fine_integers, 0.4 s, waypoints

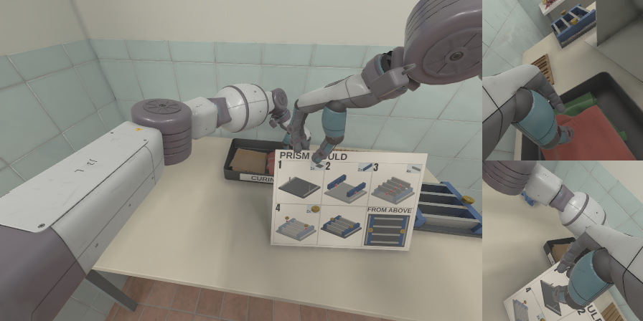R 555 -106 342, -1 0 -100, 78 63 0, 26, tips 22 34 153, 30 81 154, 6 81 154. L 881 -159 78, 0 0 -100, 0 100 0, 16, tips 22 -33 153, 23 -84 155, 9 -54 93. Base. Head 6 40. Camera 211 8 589, 76 7 -64, 10 -100 0
55462,-10617,34165,-13548,-28264,4,2635,2154,3443,15309,2972,8101,15433,571,8135,15408,88089,-15872,7839,44,31407,57,1578,2161,-3279,15341,2284,-8406,15476,864,-5386,9298,0,0,0,978,6995

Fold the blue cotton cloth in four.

55429,-10602,34181,-13551,-28267,5,2681,2151,3453,15309,2965,8147,15396,572,8229,15465,87201,-9723,16949,49,31411,55,1605,2155,-3214,15343,2280,-8371,15469,861,-5396,9320,9,-3,0,975,6995
